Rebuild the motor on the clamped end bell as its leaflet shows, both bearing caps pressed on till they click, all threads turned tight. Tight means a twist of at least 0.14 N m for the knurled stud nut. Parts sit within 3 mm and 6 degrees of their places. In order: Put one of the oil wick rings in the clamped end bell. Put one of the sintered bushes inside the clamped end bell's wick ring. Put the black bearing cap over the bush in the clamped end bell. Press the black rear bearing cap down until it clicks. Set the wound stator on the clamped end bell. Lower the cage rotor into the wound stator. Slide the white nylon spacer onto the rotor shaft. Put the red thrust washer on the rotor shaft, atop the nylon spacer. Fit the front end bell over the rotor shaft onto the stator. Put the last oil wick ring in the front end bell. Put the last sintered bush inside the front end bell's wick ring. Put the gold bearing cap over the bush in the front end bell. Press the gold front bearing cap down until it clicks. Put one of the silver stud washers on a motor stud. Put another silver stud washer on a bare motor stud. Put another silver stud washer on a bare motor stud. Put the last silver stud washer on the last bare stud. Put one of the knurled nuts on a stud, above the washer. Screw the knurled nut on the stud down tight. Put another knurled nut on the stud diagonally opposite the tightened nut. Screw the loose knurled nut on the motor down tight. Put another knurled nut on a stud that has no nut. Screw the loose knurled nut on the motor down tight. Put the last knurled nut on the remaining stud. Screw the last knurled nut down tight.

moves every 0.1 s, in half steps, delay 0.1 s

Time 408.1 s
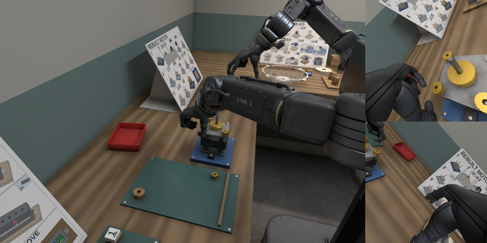C530 R554578465500600500400500510080t513489603i520588605m506590605r492534556l482533550e624523523 L509600399500600500565500424017t513481590i515440592m505464562r492465554l482466547e562543317

L519494488500452502500l500500501
L523494496500452500500l500500501
L521496506500458500500t501499500i499501500r500501501e494482517
L518496516500466500500r500500501
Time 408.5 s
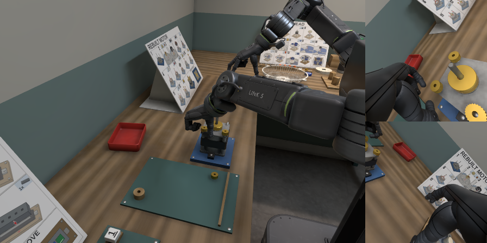C530 R555578465500600500400500510080t513489603i520588605m506590605r492534556l482533550e624523523 L512599397500600500581500441017t513481590i515440592m505464562r492466555l482466548e563541317

L516496520500478502500l501501502
L512498517
L511500513500496500500l500501501
L507500509
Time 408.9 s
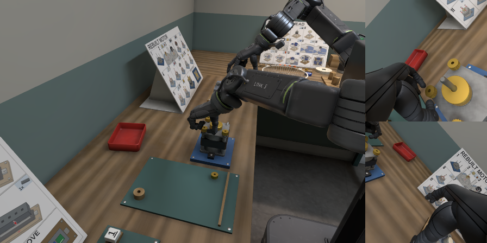C530 R555578465500600500400500510080t513489603i520588605m506590605r492534556l482533550e624523523 L514599400499600500589501454015t514480590i514441592m505464562r492466556l482467550e562539320

L505500507
hold
hold
hold
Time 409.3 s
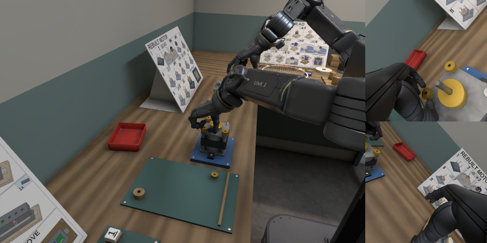C530 R555578465500600500400500510080t513489603i520588605m506590605r492534556l482533550e624523523 L515599401500600500589500455015t514480590i514441592m505464562r492466556l482467550e562539321

hold
Lt501495500i501505500
hold
Li501505500
Lt500499500i500505500
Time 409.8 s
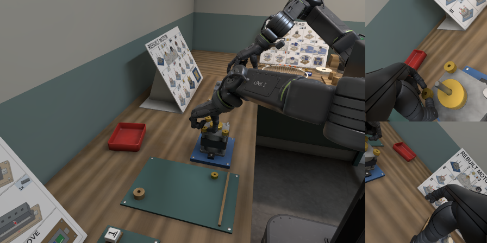C530 R555578465500600500400500510080t513489603i520588605m506590605r492534556l482533550e624523523 L515599401500600500589500455010t515477590i515445592m505464562r492466556l482467550e561539321

Lt499503500i500505500
L502498500i500505500
Lt500497499i501503498
Lt501489496i502510494m500500498r500500498l501500498
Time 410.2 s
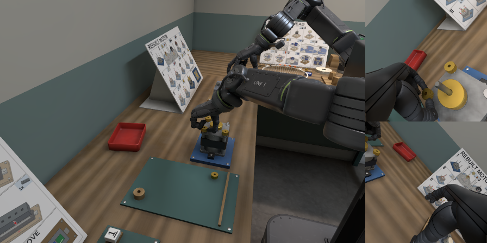C530 R554578465500600500400500510080t513489603i520588605m506590605r492534556l482533550e624523523 L515599401500600500589500455010t514479590i515449592m505464562r492466556l482467550e561539321

Lt502482492i503515489m500500497
Lt502482491i503516489r500500497
Lt503481491i504518488m500500497l501500498
Lt502482491m500500497r500500498
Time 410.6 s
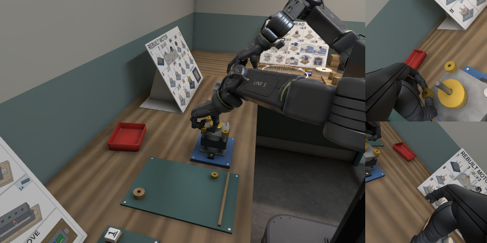C530 R555578465500600500400500510080t513489603i520588605m506590605r492534556l482533550e624523523 L515599401500600500589500455006t515475590i516449592m505464560r492466553l482467548e562539321

Li503519488r500500498l500500498
Lm500500497r500500498l500500498
hold
Lm500500498r500500498l500500498
L502500500500502500500m500500498r500500498
L502498500500514500500
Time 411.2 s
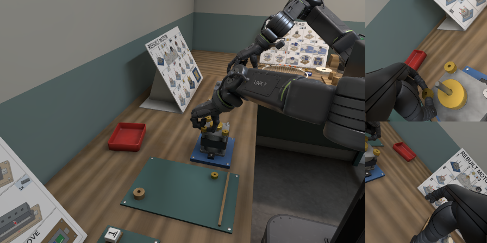C530 R555578465500600500400500510080t513489603i520588605m506590605r492534556l482533550e624523523 L515599401500600500589500455006t514475591i515449592m505463555r492466550l482467545e562539321

L502498500500528500500t502482490m500499498r500499498l500499499
L502498500500538500500
L502498500500542500500
L502498502500544500500
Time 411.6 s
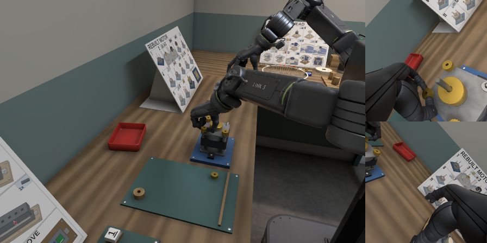C530 R555578465500600500400500510080t513489603i520588605m506590605r492534556l482533550e624523523 L515599401500600500581500442007t516475591i515449592m505463553r492465548l482466544e562540319

L502498502500544502500r499499499l500499499
L504498502500544502500e500508496
L504498502500544500500
L504500502500544500500
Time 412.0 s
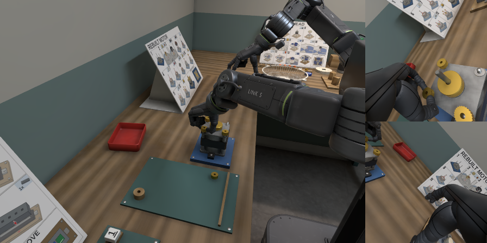C530 R554578465500600500400500510080t513489603i520588605m506590605r492534556l482533550e624523523 L514599401500600500567500426007t518475591i515449592m505462553r491465547l482465543e563541317

L504500502500544500500
L504498502500536500500
L506498503500526500500
L504498502500520500500
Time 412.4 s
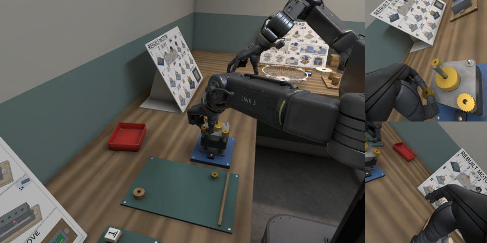C530 R555578465500600500400500510080t513489603i520588605m506590605r492534556l482533550e624523523 L514599401500600500548500412007t519475591i515449592m505462553r491465547l482465543e562544317

L504498500500516500500t496482489i504519486r500499500
L504498500500516500500
L504498500500518500500
L504500500500524500500e493504509
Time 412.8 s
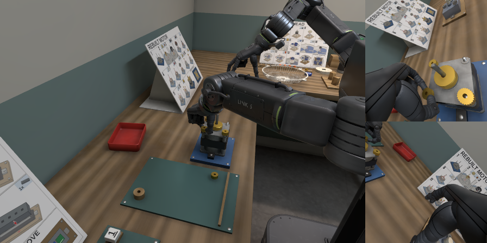C530 R554578465500600500400500510080t513489603i520588605m506590605r492534556l482533550e624523523 L514599401500600500538500408007t519475591i515449592m505462553r491464547l482465543e562545317

L504500502500534500500
L504500502500540500500
L504498502500544500500
L504500500500544500500
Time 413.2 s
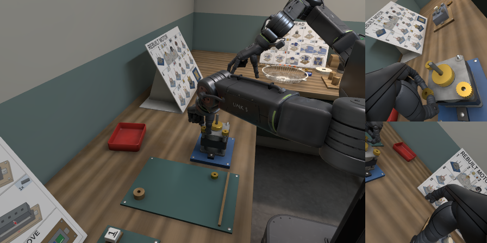C530 R555578465500600500400500510080t513489603i520588605m506590605r492534556l482533550e624523523 L515599402500600500520500402006t519475591i515449592m505462553r491464547l482465543e560547319

L504500500500542500500
L504500500500532500500t494482490
hold
hold
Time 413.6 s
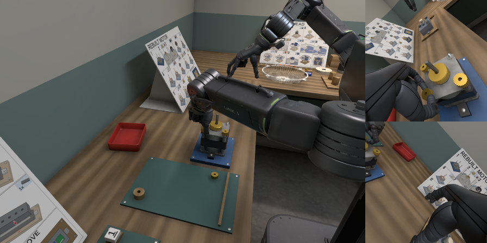C530 R555578465500600500400500510080t513489603i520588605m506590605r492534556l482533550e624523523 L515599402500600500500500400006t519475591i515449592m505462553r491464547l482465543e559549321

L500500500
hold
hold
Lt497491496i502511494
Lt499500500i500501500
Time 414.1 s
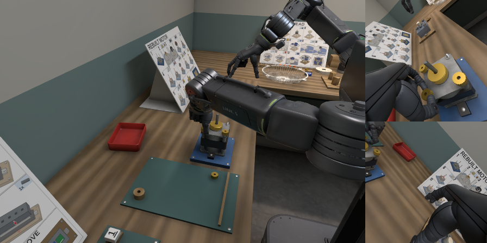C530 R555578465500600500400500510080t513489603i520588605m506590605r492534556l482533550e624523523 L515599402500600500497500400006t519475591i515449593m505462553r491464547l482465543e558550322

Lt500501500i500499500
Lt500502500i500498500
Lt500502500i500497500
Lt500503500i500497500
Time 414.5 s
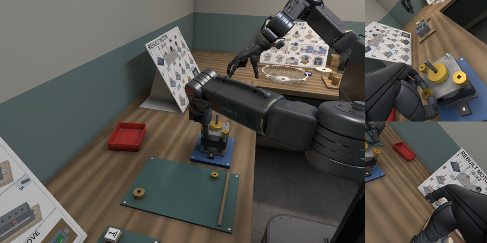C530 R555578465500600500400500510080t513489603i520588605m506590605r492534556l482533550e624523523 L515599402500600500497500400009t519476591i515447593m505462553r491464547l482465543e558550322

Lt497506500i499493499m500501503r500502502l500500502
Lt496504500i499495499m500501506r500501503l500501502
Lt496501499m500502506r500502506l500502505
Lm500500505l500501503
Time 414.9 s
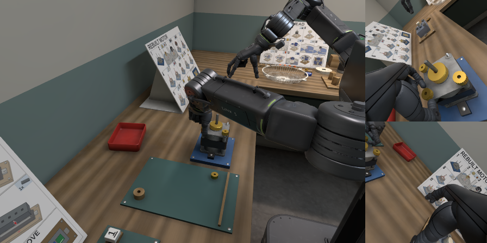C530 R555578465500600500400500510080t513489603i520588605m506590605r492534556l482533550e624523523 L515599402500600500497500400016t516481591i514441592m505464557r491465549l482466544e558550322

Lm500500504r500500503
Lt499499500m500499503r500500502l501500501
Lr500500502l501500501
hold
Ll500500501
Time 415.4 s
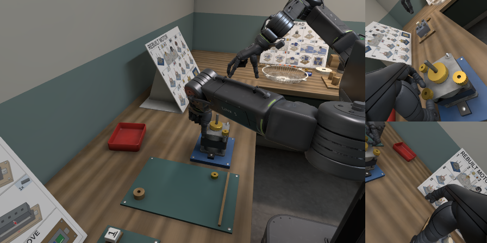C530 R555578465500600500400500510080t513489603i520588605m506590605r492534556l482533550e624523523 L515599402500600500497500400015t514480590i514441592m505463562r492466554l482467548e558550322

Lr500500501l500500501
L502498500500498502500l500500501
L502498500500484502500l500500501
L502498498500470500500l500500501
L502498498500458500500e514480483
L502498498500452500500
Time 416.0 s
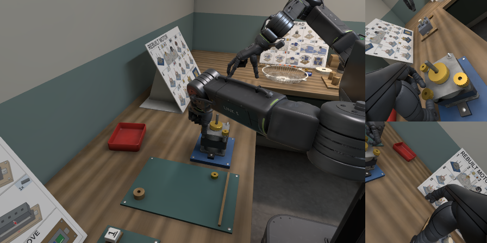C530 R555578465500600500400500510080t513489603i520588605m506590605r492534556l482533550e624523523 L515599402500600500504500400015t514480590i514441592m505463562r492466556l482467549e559549321

L502498498502450500500
L502498498502450500500
L502498498500450500500
L502498500500452500500
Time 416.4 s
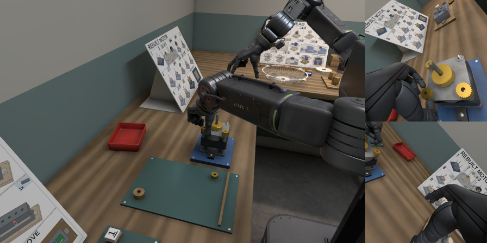C530 R555578465500600500400500510080t513489603i520588605m506590605r492534556l482533550e624523523 L515599401500600500535500406015t514480590i514441592m505463562r492466556l482467550e562545318

L502498500500452502500
L502498500500452502500e503472506
L502498498500450500500
L502498498500450500500
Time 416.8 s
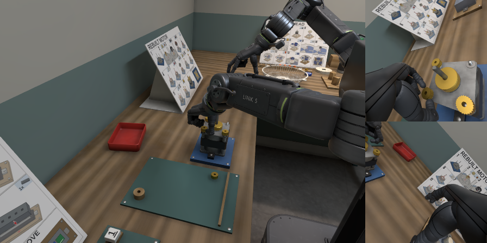C530 R555578465500600500400500510080t513489603i520588605m506590605r492534556l482533550e624523523 L515599401500600500559500419015t514480590i514441592m505463562r492466556l482467550e563540318

L502498498500450500500
L502498500500450500500
L502498500500450502500
L504498500500452502500
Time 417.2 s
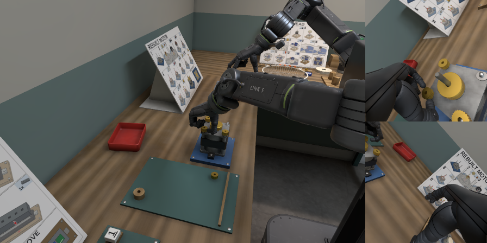C530 R555578465500600500400500510080t513489603i520588605m506590605r492534556l482533550e624523523 L515599401500600500579499439015t514480590i514441592m505463562r492466556l482467550e562538320

L502498500500466502500
hold
hold
L502500498500498500500
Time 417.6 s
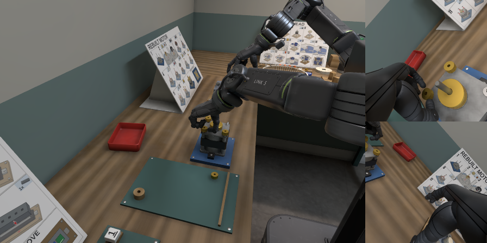C530 R555578465500600500400500510080t513489603i520588605m506590605r492534556l482533550e624523523 L515599401500600500589500454015t514480590i514441592m505463562r492466556l482467550e562537321

hold
hold
Lt500495500i500505500
L502498500
Li501505500
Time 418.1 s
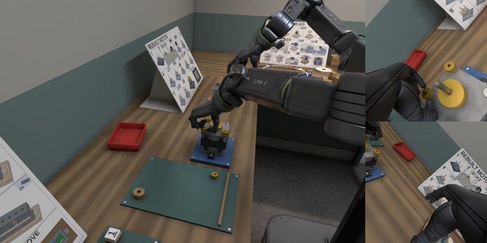C530 R555578465500600500400500510080t513489603i520588605m506590605r492534556l482533550e624523523 L515599401500600500589500455012t514478590i514443592m505463562r492466556l482467550e562538321

Lt500502500i501505500
L502498500t500503500i501505500
Li500505500
Lt500497499i500504498
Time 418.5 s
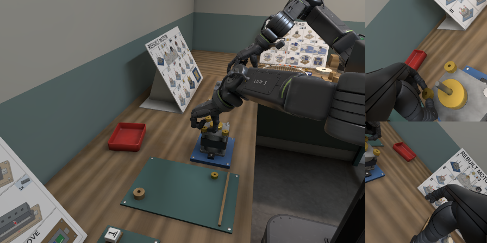C530 R554578465500600500400500510080t513489603i520588605m506590605r492534556l482533550e624523523 L515599401500600500589500455010t514479591i515448592m505463562r492466556l482467550e562537321

Lt501489496i502510494m500500498r500500498l501500499
Lt502482492i503515489m500500497l501500498
Lt502482492i503516489r500500497
Lt502481491i503518488m500500497l500500498
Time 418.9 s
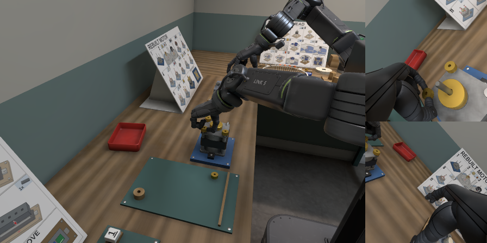C530 R555578465500600500400500510080t513489603i520588605m506590605r492534556l482533550e624523523 L515599401500600500589500455007t515476590i516449592m505463560r492466554l482467548e562538321

Lr500500498l500500498
Lm500500497r500500498
Lr500500498l500500498
hold
Lt503482490m500500498r500500498l500499498
L502500500500502500500
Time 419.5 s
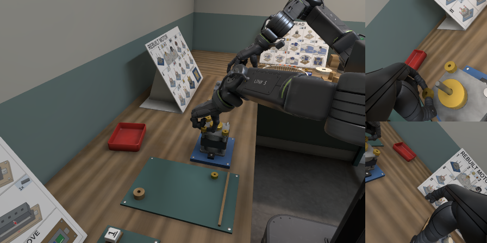C530 R555578465500600500400500510080t513489603i520588605m506590605r492534556l482533550e624523523 L515599401500600500589500455006t514475590i516449592m505463556r492466551l482467545e562537321

L502500500500514500500
L502500500500528500500m500499498r500499498l500499499e505500492
L502500500500538500500
L504498502500542500500
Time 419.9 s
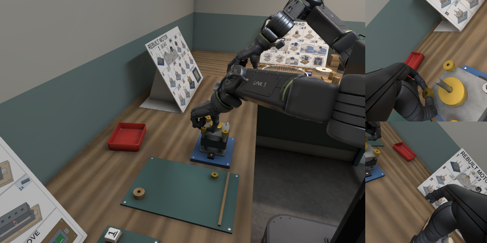C530 R555578465500600500400500510080t513489603i520588605m506590605r492534556l482533550e624523523 L515599401500600500583500444007t516475590i515449592m505462553r492466548l482465544e562538320

L504498502500542500500
L504498502502544500500
L504498502502544500500t499482490r500499499l500500499
L504498502500546500500
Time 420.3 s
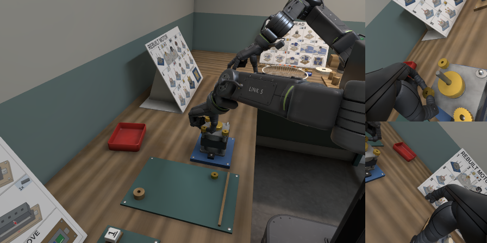C530 R554578465500600500400500510080t513489603i520588605m506590605r492534556l482533550e624523523 L514599401500600500569500428007t518475590i515449592m505462553r492465548l482465543e563539318

L504500502500546500500
L504500502500546500500
L506500505500544500500
L506500505500544502500e491516507
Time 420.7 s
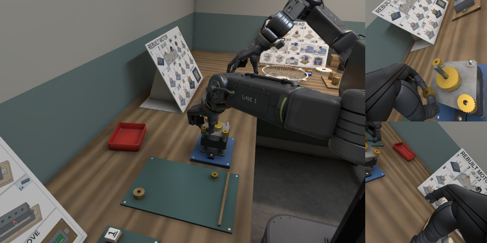C530 R554578465500600500400500510080t513489603i520588605m506590605r492534556l482533550e624523523 L514599401500600500549500413007t519475590i515449592m505462553r492464547l482465542e563542317

L506500503500536502500
L506500503500528500500
L508500503500520500500t495483490i504519487r500499500
L508500503500518500500
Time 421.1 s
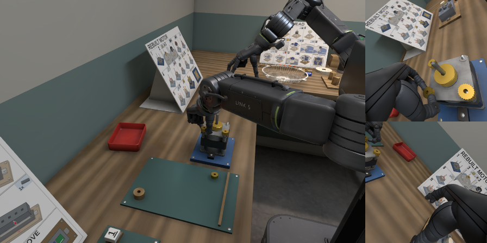C530 R554578465500600500400500510080t513489603i520588605m506590605r492534556l482533550e624523523 L514599401500600500531500405006t521474590i515449592m505462553r492464547l482465542e562544318

L508500503500518500500
L508500503500516500500
L508500503500516500500
L508500503500516500500t493483490
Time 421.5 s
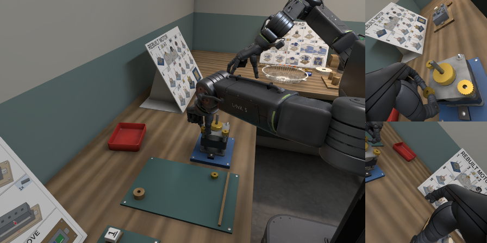C530 R554578465500600500400500510080t513489603i520588605m506590605r492534556l482533550e624523523 L514599401500600501524501403006t520474590i515449592m505462553r492464547l482465542e561545318

L504498500500498500500
Li505520486
hold
L500498500
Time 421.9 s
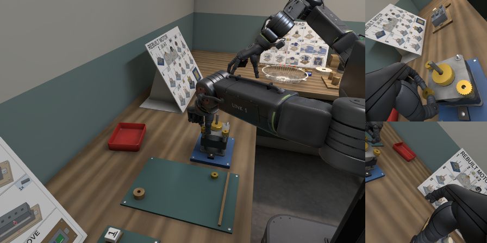C530 R555578465500600500400500510080t513489603i520588605m506590605r492534556l482533550e624523523 L514599401500600500524500403007t519475591i515449592m505462553r492464547l482465542e561546319

hold
Lt496486493i504516490
Lt498495498i501506497
Lt500501500i500499500
hold
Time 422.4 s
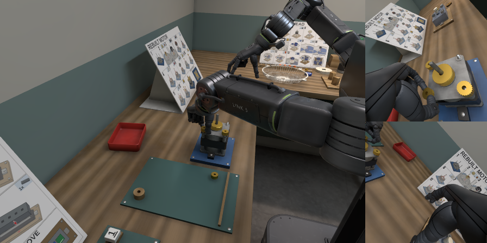C530 R555578465500600500400500510080t513489603i520588605m506590605r492534556l482533550e624523523 L514599402500600500524500403007t519475591i515449592m505462553r492464547l482465542e561546319

Lt499502500i499497500
Lt499503500
Lt498506501i499493500m500500501r500501501l500500501
Lt497505500i499494499m500501505r500500503l501502502
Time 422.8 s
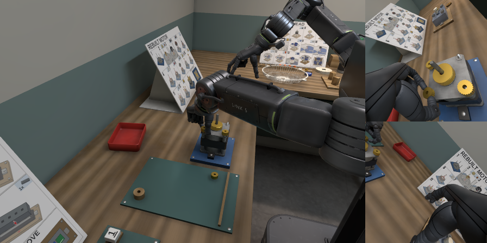C530 R555578465500600500400500510080t513489603i520588605m506590605r492534556l482533550e624523523 L514599401500600501524501403011t518478591i514446593m505462553r492464547l482465542e561546319

Lt497502499i500496499m500502506r500502505l500501503
Lt497499499m500501506r500501503l501501505
Lm500500505r500503504l500501504
hold
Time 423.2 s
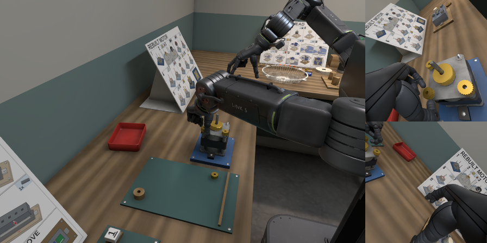C530 R555578465500600500400500510080t513489603i520588605m506590605r492534556l482533550e624523523 L514599401500600501524501403016t515481590i514441592m505464559r492465551l482467547e561546319

Ll500501502
Lm500500501r500500501
Lr500499501
Ll500500501
Lr500499501
L502492498
L504482498
